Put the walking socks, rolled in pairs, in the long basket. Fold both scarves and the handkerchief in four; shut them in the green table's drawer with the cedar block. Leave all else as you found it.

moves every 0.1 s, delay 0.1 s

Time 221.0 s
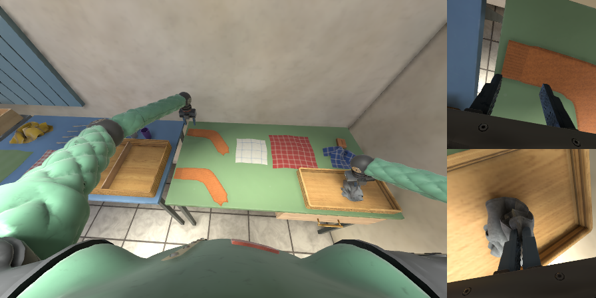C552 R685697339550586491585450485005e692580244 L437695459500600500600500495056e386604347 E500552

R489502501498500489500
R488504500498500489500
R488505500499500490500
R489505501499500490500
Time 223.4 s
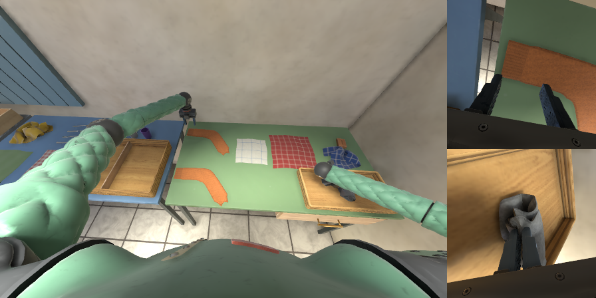C552 R673706341578562487561421489005e682608251 L437695459500600500600500495056e386604347 E500552

R494504501
R494504500
R496502500500500500515
R500497499
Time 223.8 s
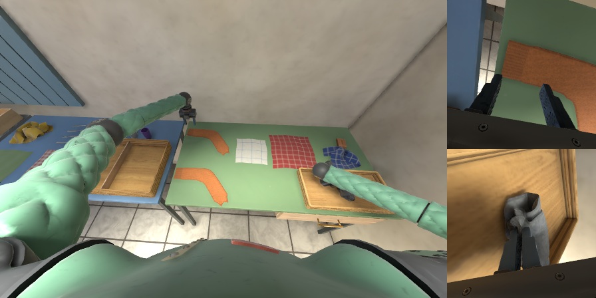C552 R672708342578562487561421490005e681610252 L437695459500600500600500495056e386604347 E500552

R503493498500500500530
R504491498
R503492498500500500515
R499492499
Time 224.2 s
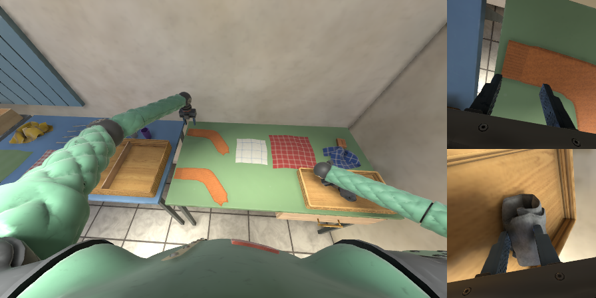C552 R673706342578562487561421490040e682608251 L437695459500600500600500495056e386604347 E500552

R494493500500500500505
R489491501500500501500
R487489501501500504505
R488484501502500507500e504491503
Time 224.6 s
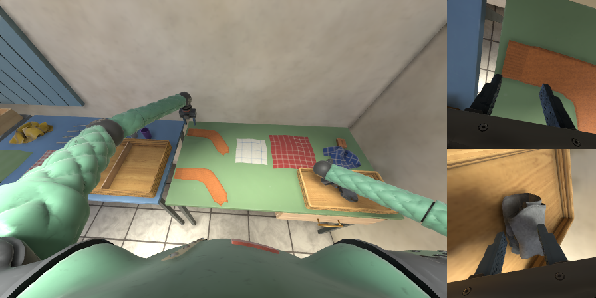C552 R669703342576564487563423490050e682607251 L437695459500600500600500495056e386604347 E500552

R491480500502500510505
R495478500502500513500
R498479499502500514500
R500485499502501510500
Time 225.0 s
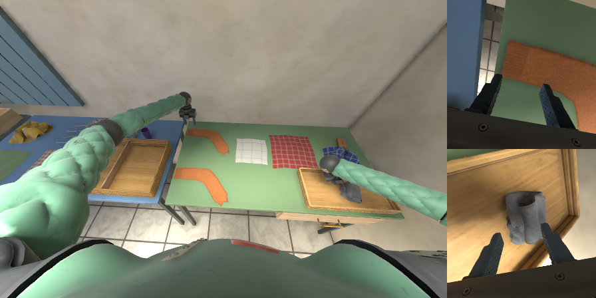C552 R667695343564576490575435488055e687595249 L437695459500600500600500495056e386604347 E500552

hold
R499498499500500501500
hold
R499498499
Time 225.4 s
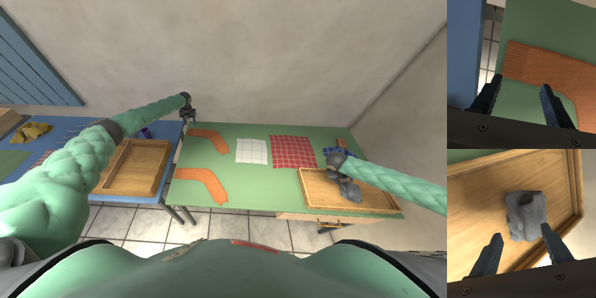C552 R667693343560579490578439487055e688593248 L437695459500600500600500495056e386604347 E500552

R499498498500500501500
R500496498501500503500
R501493499502500506500
R502491499502500509500
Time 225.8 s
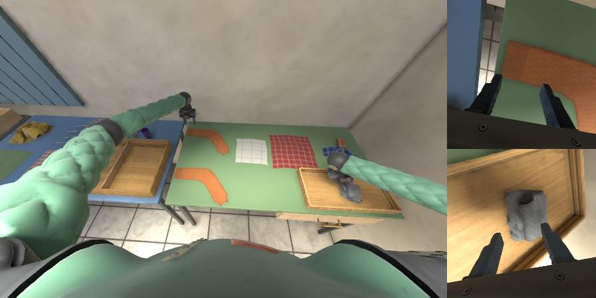C552 R668692342557582491581443486055e689589247 L437695459500600500600500495056e386604347 E500552

R502491498502500511500
R502491498502500513500
R501490499502500514500
R501490499502500514500
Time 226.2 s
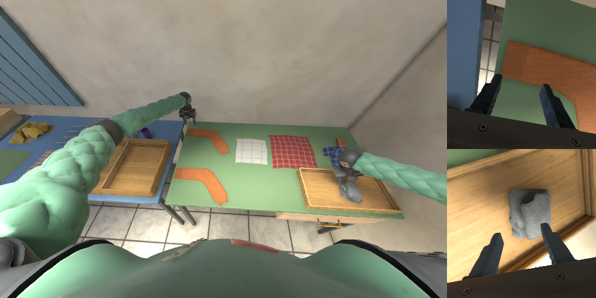C552 R668689342541591493590459485055e692577245 L437695459500600500600500495056e386604347 E500552

R500491498502500514500
R499491499503500514500
R498491499503500514500
R499491498502500514500
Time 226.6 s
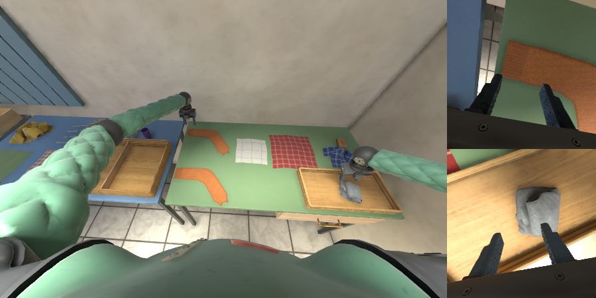C552 R668687342524597496596476484055e694568243 L437695459500600500600500495056e386604347 E500552

R499491499502500513500
R498493499503500511500
R498494499502500509500
R499494499501500508500
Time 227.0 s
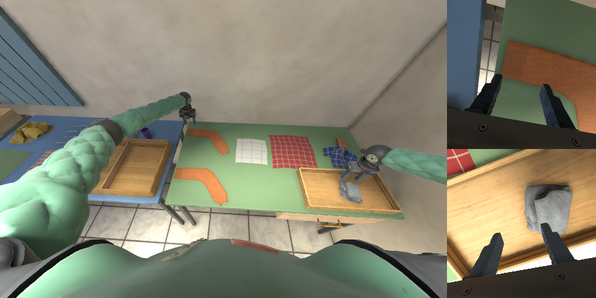C552 R668684342506600499598494484055e695557242 L437695459500600500600500495056e386604347 E500552

R498496499501501505500
hold
R499498498500500500500
hold
hold
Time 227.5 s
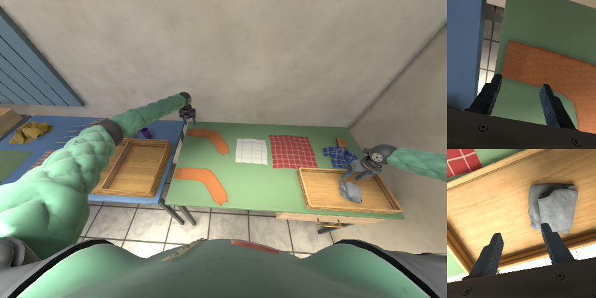C552 R668683343500600500599500483055e695554242 L437695459500600500600500495056e386604347 E500552

R495499501
R488499504500501500500
R478500508500503500500
R470500511500505500500
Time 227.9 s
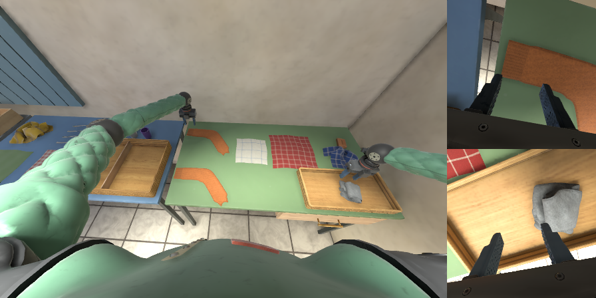C552 R663684345500600500598500481055e695559243 L437695459500600500600500495056e386604347 E500552

R464501514500505500500
R460501517501506500500
R457501518501506500500
R455501518500506500500
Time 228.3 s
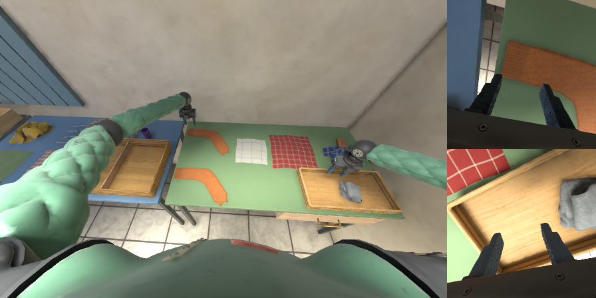C552 R647685352500600500596500473055e692577245 L437695459500600500600500495056e386604347 E500552

R457501517500506500500
R456501518500507500500
R455501519500507500500
R455502518500506500500
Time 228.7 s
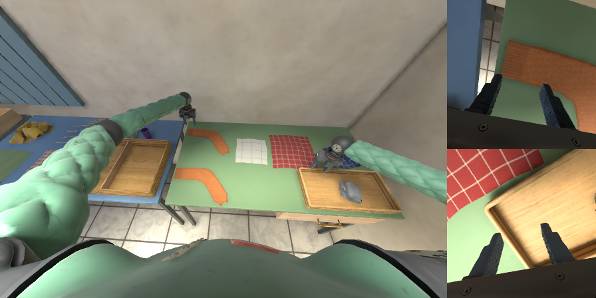C552 R629686360500600499593500463055e686597252 L437695459500600500600500495056e386604347 E500552

R456502518501506500500
R457501518501506499500
R457501517500506500500
R456501517500506500500
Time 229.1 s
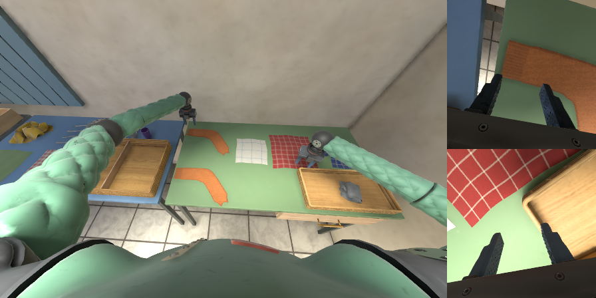C552 R610687368500600500589500455055e677614261 L437695459500600500600500495056e386604347 E500552

R456501518500507500500
R457501518500507500500
R457502517500506500500e468530532
R457502517501506500500e467527533
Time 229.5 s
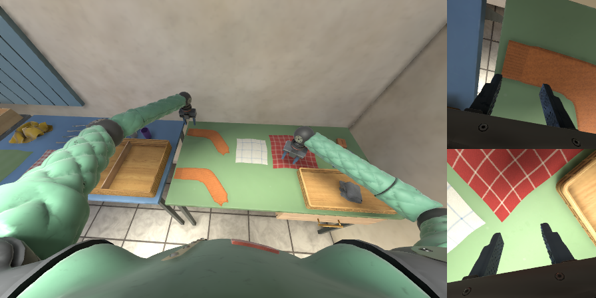C552 R592689376500600499585500447055e665627273 L438695459500600500600500495056e386604347 E500552

R457501518501506500500
R456501518500506500500
R455501518500506500500
R457501518501506500500
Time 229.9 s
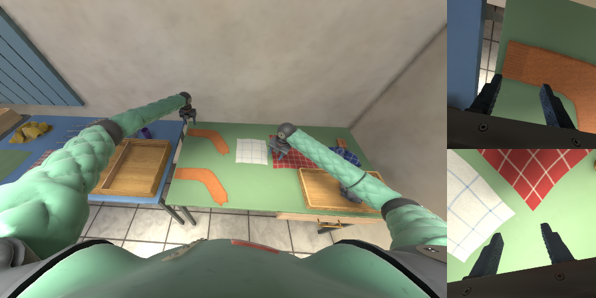C553 R573690384500600500579500439055e652638284 L438695459500600500600500495056e386604347 E500552

R457501518500507500500
R457501518500507500500
R456501517500506500500
R455501518501506500500
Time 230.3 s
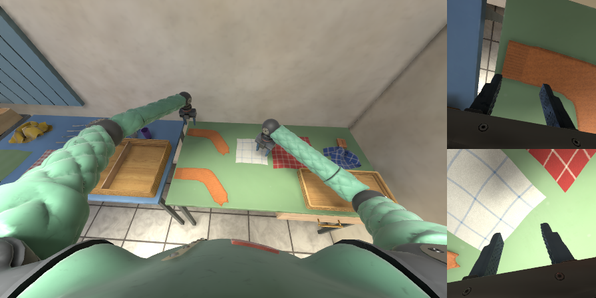C553 R555691392500600499573500432055e636646295 L438695459500600500600500495056e386604347 E500552

R458501518501506500500e460510529
R457501518501506500500e459508529
R457501518500506500500e456507528
R457501518500506500500e455507527
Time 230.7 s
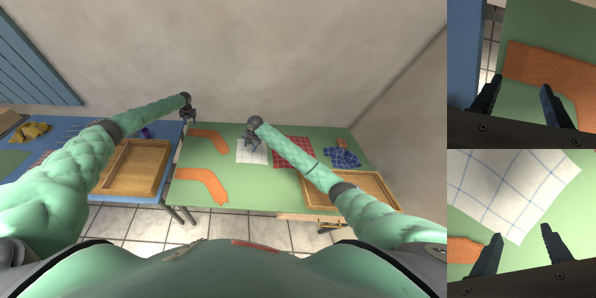C553 R537692400500600499567500425055e620650305 L438695458500600500600500495056e387604346 E500552

R457501518501507500500e455505526
R457502517501507500500
R457501517500506500500
R459501517500506500500
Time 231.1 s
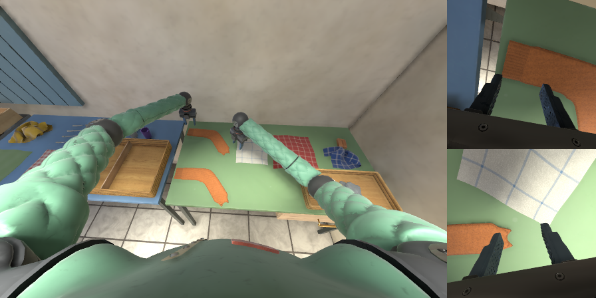C553 R518694408500600499559499419055e602652314 L438695458500600500600500495056e387604346 E500552

R461500517501506500500
R463501516501505500500
R471501512501504500500e467494518
R478500509501503500500
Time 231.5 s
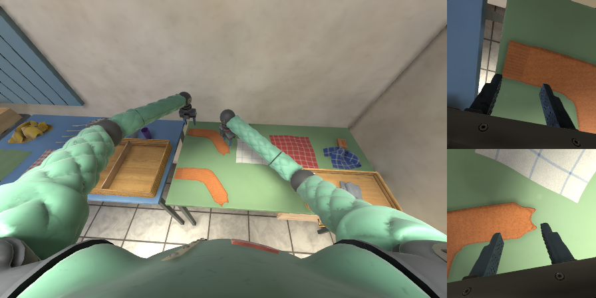C553 R503695415500600500552500415055e587651320 L438695458500600500600500495056e387604346 E500552

R488499505500502501500
R496498501500501501500
R500498499
hold
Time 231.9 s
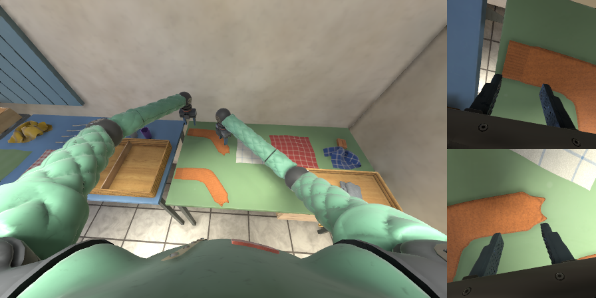C553 R500695416500600500551500414055e584651322 L439695458500600500600500495056e387604346 E500552

hold
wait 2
R502499499
hold
R502499499
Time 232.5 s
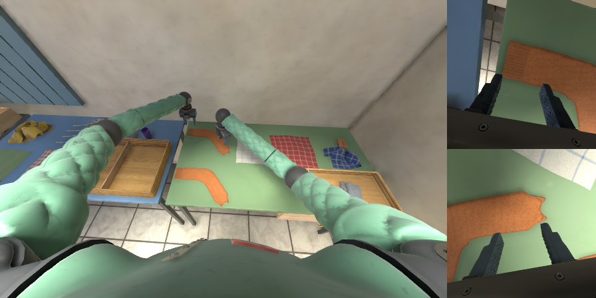C553 R500695417500600500551500414055e584651322 L438695458500600500600500495056e387604346 E500552

hold
hold
R501503499 L501502499
R501508499500501500497 L501508499500501500496
R501515498 L501514499
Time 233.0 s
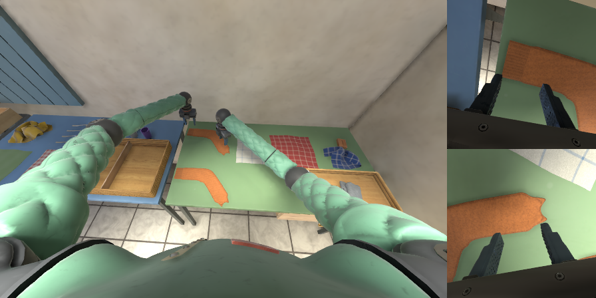C553 R500696417500600500551500414055e584651321 L439696458500600500600500495056e388605346 E500552

R502519498 L501519500500501500495
R502523498501501500497 L502523500
R502525499501501500495 L502524500500501500496
R502524499500501500500 L501522499
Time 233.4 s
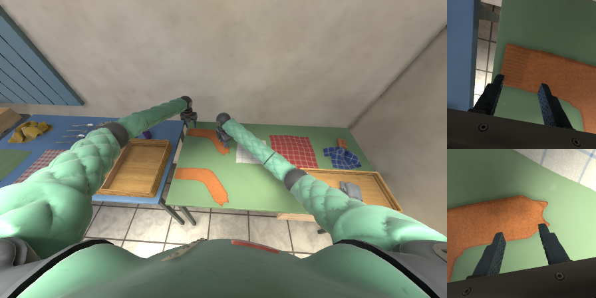C553 R500705416500600500549500413047e582654319 L439706459500600500600500494046e394609346 E500552

R502520499500501500500e492499503 L501520499
R502516498 L502516499
R503511499 L501510499500501500500
R501505499 L501503499
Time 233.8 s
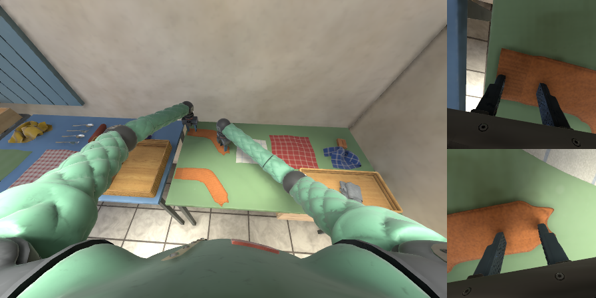C553 R500713416500600500549500413047e582654318 L439714459500600500600500493047e398612346 E500552

hold
hold
L501498499
hold
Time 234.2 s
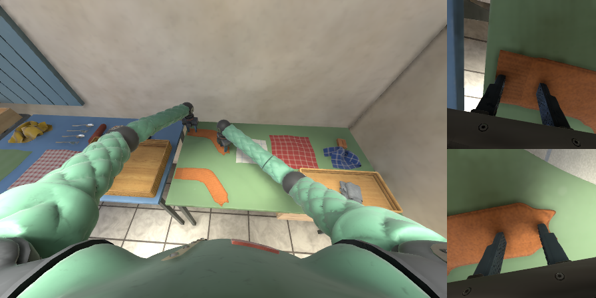C553 R500715416500600500549500413047e582655318 L439715459500600499600500492047e399613347 E500552

hold
R501500499 L501499498
R501501499 L501500498
R501502499 L500500498
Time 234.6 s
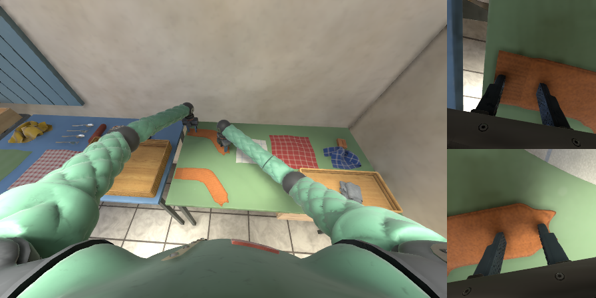C553 R500716416500600500549500413047e581655318 L439716459500600499600500492047e400613347 E500552

R501501499 L500500498
R501501498500501500497 L500501498
R501502499 L501501499500500500497
R501502499 L501501498
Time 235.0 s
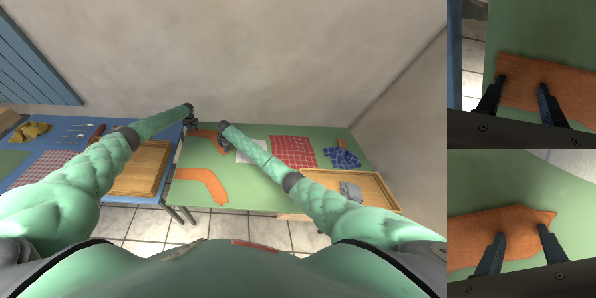C553 R500717417500600500548500412044e581655318 L439717459500600500600499492046e400614347 E500552

L501501498
hold
hold
hold
R501502500500500500495 L502501498500500500496
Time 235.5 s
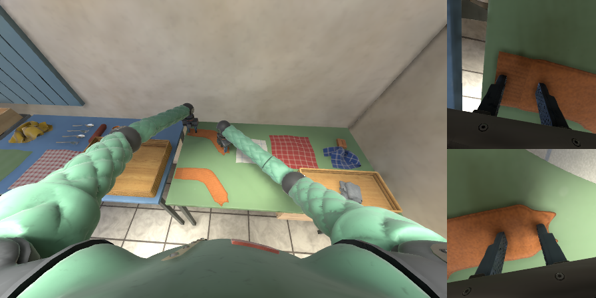C552 R500717417500600500548500412044e581655318 L439717460500600500600500492044e401614347 E500552

R500502501 L503501498
R499501502500500500490 L505501498500500500492
R499501502 L506500498
R499502502500500500494 L506500498500500500494
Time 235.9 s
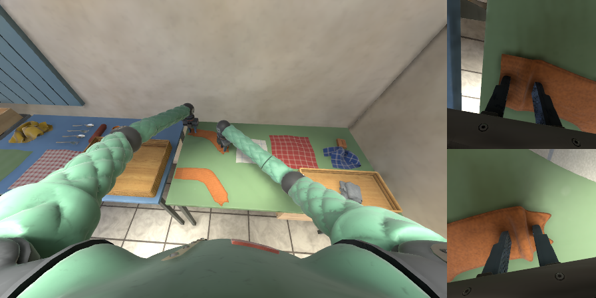C552 R500717418500600500548500412032e580655319 L440717460500600500600500492032e402614348 E500552

R499501503 L506501497
R499501503500500500494 L505500497500500500493
R499501503 L505500497
R499501502500500500493 L506501498500500500493
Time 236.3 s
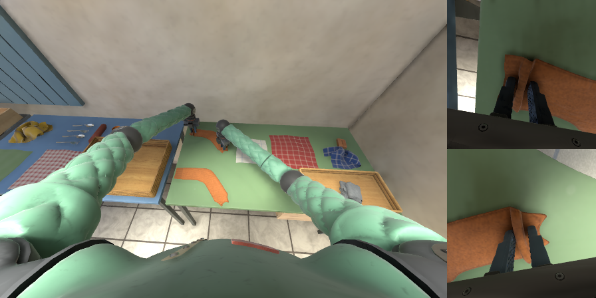C552 R499717419500600500548500412020e579654320 L441717460500600500600500493019e402614348 E500552

R499501503 L507501498
R499501503500500500496 L506500497500500500495
R499501503 L506500497
R499501502500500500495
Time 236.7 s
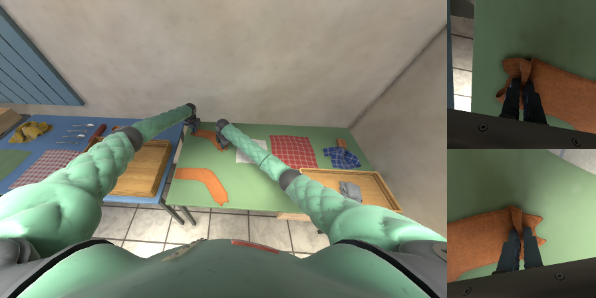C552 R498717421500600500548500412008e577653321 L443717460500600500600500493007e403614348 E500552

L503501498
hold
hold
L503500498
hold
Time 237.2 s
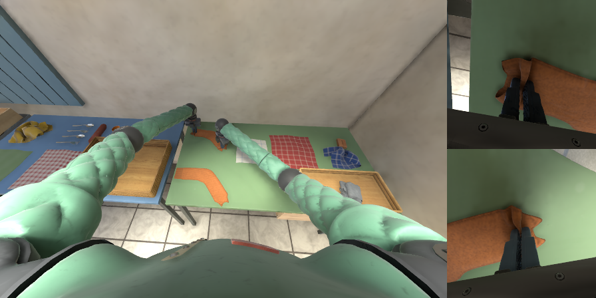C552 R498717421500600500548500412003e577653322 L443717460500600500600500493007e403614348 E500552

L502501498
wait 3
R501502499
hold
hold
R501501499
hold
R501502499
hold
hold
R501501499
hold
hold
R501502499
L501500498
hold
R501501499
L502501498
hold
R501502499
hold
hold
R501501499
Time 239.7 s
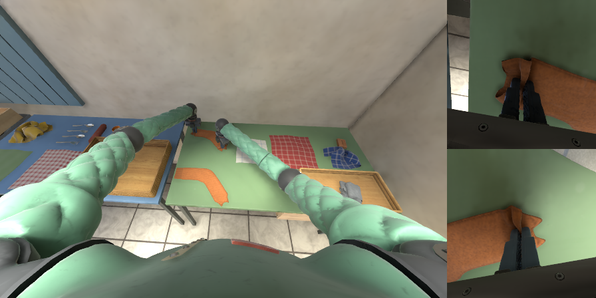C552 R498717421500600500548500412003e577653322 L444717460500600500600500493007e403614348 E500552

hold
hold
R501502499
hold
L501500498
R501501499
L501501498
hold
R501502499
hold
hold
R501501499
hold
hold
R501502499
hold
hold
R501501499
hold
hold
R501502499
hold
hold
R501501499
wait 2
R501495499 L501494497
R501488498 L501487497
R500479497 L501478497501500500495
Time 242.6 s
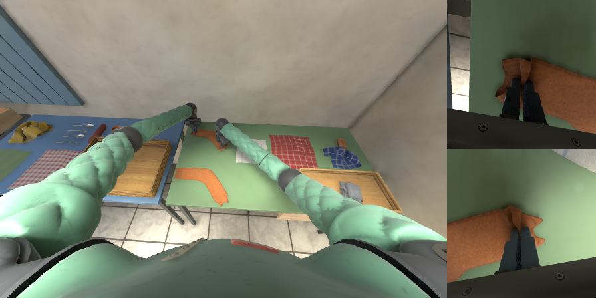C553 R498715421500600500548500412003e577653321 L444715459500600500600500493007e401613347 E500552

R501472495 L502471494
R501468492 L500467492
R501469490 L501467490
R501472489e503495505 L501471489e495491502
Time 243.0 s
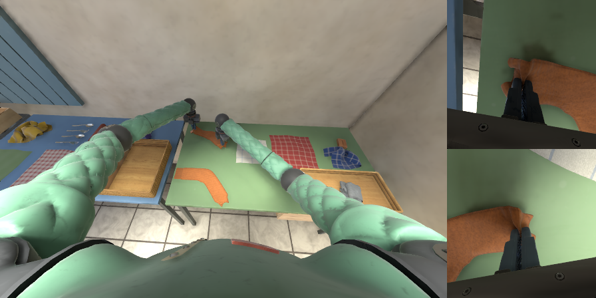C553 R498703418500600500548500412003e580653320 L444702456500600501600500493003e391609345 E500552

R501476488500499500500e503495504 L501476488e495492502
R500479485e503498501 L501479484
R500480480 L499480479
R499481475500499500500 L497480474499499499500
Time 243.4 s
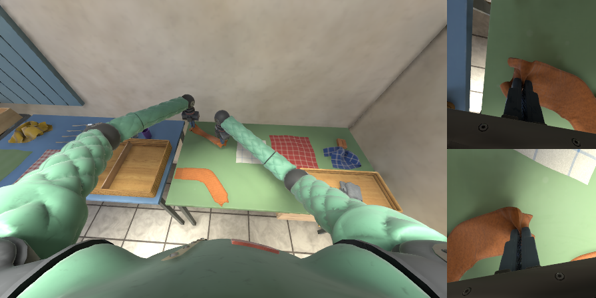C553 R498694412500600500549500413003e584653319 L444694450500600501600500493003e381606342 E500552

R498482471 L497481470
R499485469500499500500 L497484467500499500500
R500488469 L498488466e483499490
R500492470499499500500 L499493467500499500500e485500490
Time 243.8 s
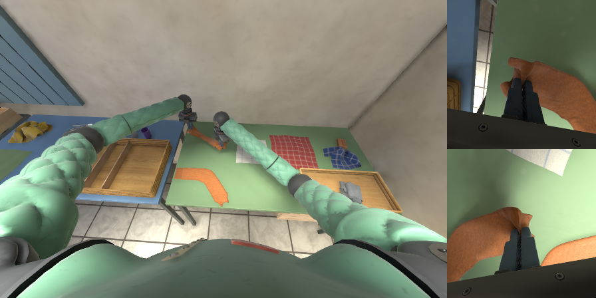C553 R498687400500600501550501413003e589657314 L442687437500600501600500494003e369604336 E500552

R500496471 L501496469e488502490
R502499471500499500500 L502499470499499500500
R503499471e509505490 L502498470
R504500471500499500500 L503499469
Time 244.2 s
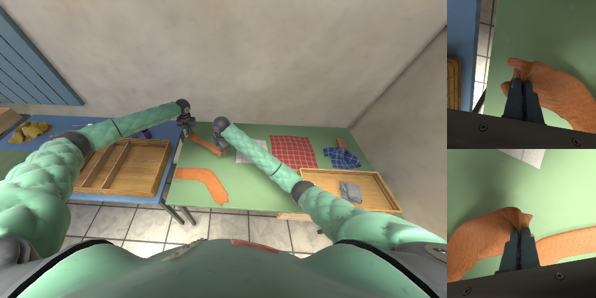C552 R498687388500600501551501414003e593660308 L443686424500600500600500495003e361605330 E500552

R505499471 L503499468500499500500
R506500471499499500500 L504499469
R507500471 L504500469
R507501471 L506501468500499500500e494502493
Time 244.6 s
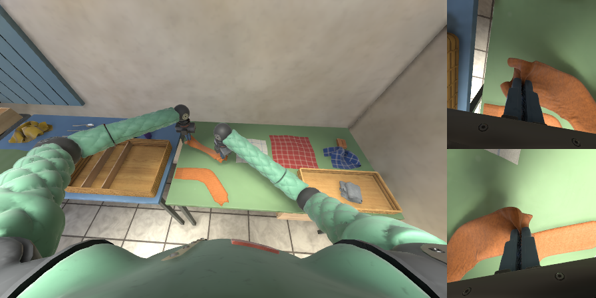C552 R500687376500600501552500415003e598663301 L444687411500600501600500496003e355606324 E500552

R508502470500499500500 L506502468
R510503470 L508501469
R510503470e514504485 L508503468
R509503473500499500500 L508503470499499500500
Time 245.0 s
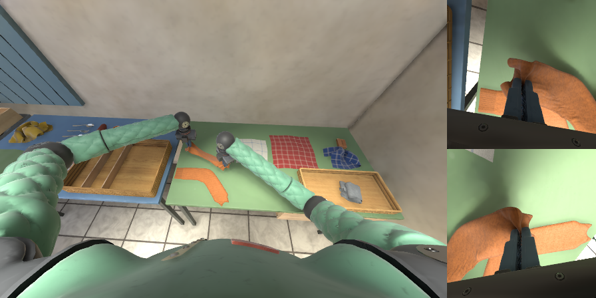C552 R503688363500600501553501415003e604665293 L447688398500600501600500497003e350606319 E500552

R509503476 L507504473
R508503480 L506502479
R506503486 L505501485
R503501492 L503501491
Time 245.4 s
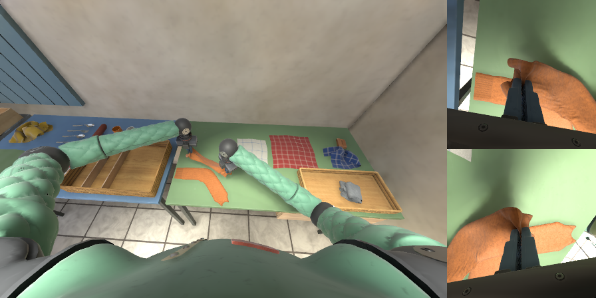C552 R506690356500600501553501415003e608667288 L449690389501600500600499498003e349608316 E500552

hold
hold
R501499499
hold
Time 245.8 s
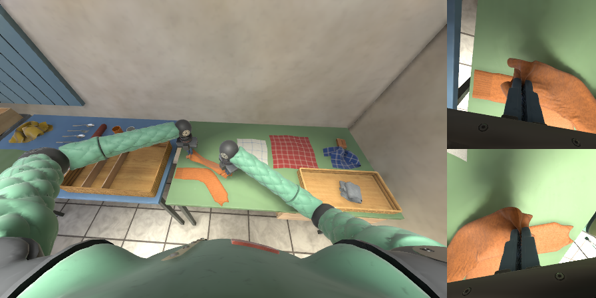C552 R506690355500600501553501415003e609667287 L449690388501600500600499498003e349608316 E500552

hold
hold
R502499499 L502498499
L502498499
R501499499
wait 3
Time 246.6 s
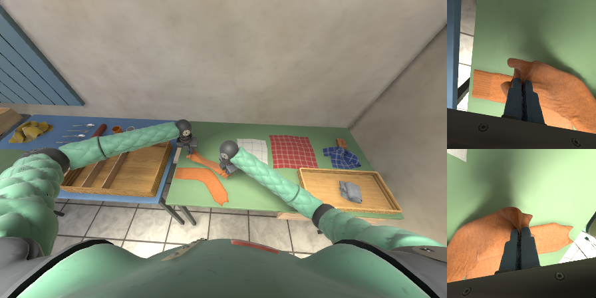C552 R506690355500600501553501415003e609667287 L449690388501600500600499498003e349608316 E500552

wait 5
R500501497 L500500497
R498503495 L498502495
R496506492 L497505492
R495507491 L496507491
R495509489 L495510490
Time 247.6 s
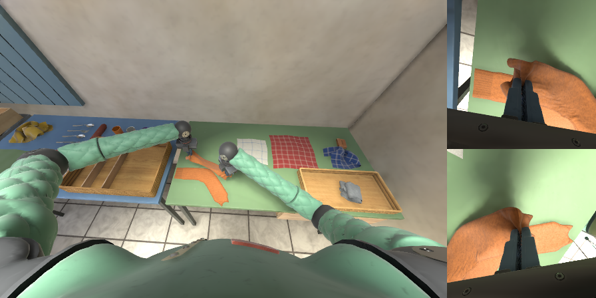C552 R505692352500600501553500415003e608668285 L448692386501600500600499498003e347609314 E500552

R494510489 L495511489e499502497
R494511488 L494511488
R494511488 L494511488
R494511488 L494512488
